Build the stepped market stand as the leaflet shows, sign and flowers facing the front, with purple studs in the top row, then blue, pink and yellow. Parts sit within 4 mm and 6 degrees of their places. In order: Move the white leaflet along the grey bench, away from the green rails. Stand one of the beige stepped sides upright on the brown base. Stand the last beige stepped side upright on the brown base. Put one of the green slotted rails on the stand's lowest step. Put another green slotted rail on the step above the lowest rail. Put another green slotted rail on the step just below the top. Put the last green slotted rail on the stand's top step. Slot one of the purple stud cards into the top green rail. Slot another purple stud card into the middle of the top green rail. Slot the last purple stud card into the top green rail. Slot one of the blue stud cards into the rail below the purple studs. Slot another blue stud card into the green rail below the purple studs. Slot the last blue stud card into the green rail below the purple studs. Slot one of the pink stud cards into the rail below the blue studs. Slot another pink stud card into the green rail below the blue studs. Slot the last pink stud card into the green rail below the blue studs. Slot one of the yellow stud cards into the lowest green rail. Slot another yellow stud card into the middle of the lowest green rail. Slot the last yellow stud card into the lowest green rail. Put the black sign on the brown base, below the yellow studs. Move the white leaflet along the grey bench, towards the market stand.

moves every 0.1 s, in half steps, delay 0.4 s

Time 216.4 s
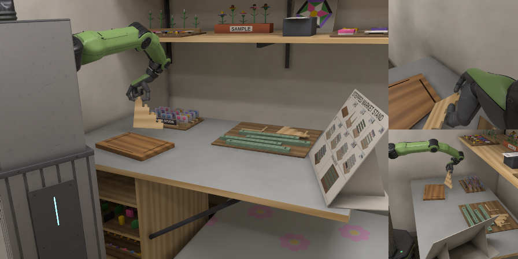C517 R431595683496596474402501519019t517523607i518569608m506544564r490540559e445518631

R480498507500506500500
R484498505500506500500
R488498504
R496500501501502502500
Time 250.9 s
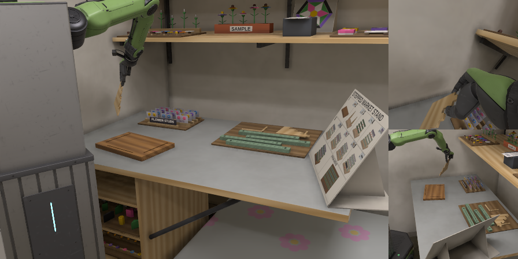C517 R412574698477596513473481594018t515524624i515571625m506544563r490541559e455486619

R513508475519514488500
R513504478516516488500
R514502479513520488500
R514500482513522488500
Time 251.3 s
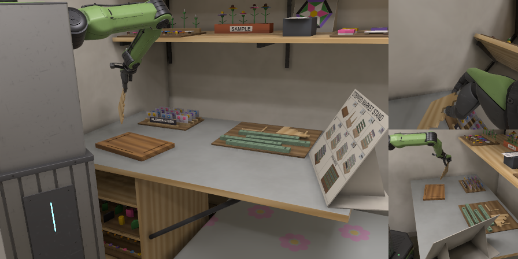C517 R415580692486594530477467592018t515524624i515571625m506544563r490541559e466497611

R515498484511524488500
R515498484506524489500
R515498484503526492500
R514500485499526493500
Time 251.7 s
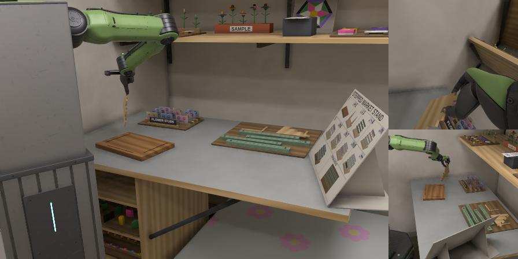C517 R419580688499591542485459590018t515524624i515571625m506544563r490541559e473511604

R512500486497526494500
R512500486495526494500
R511502485492526497500
R511506485490526498500
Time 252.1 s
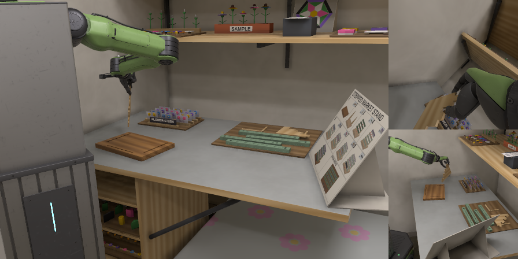C517 R423580684514589544499455590018t515524624i515571625m506544563r490541559e474529596

R508508485489526499500
R504508483487524501500
R499510484486522502500
R498512486484522503500
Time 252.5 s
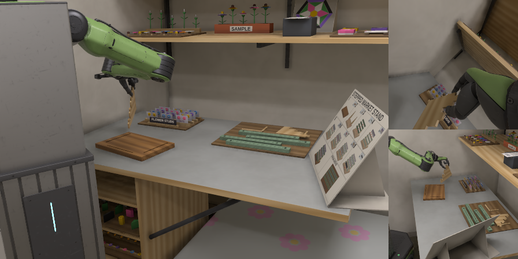C517 R426581681525590536516460590018t515524624i515571625m506544563r490541559e469544594

R494512487483522505500
R489512485483522505500
R487514485483520508500
R485516486483518508500
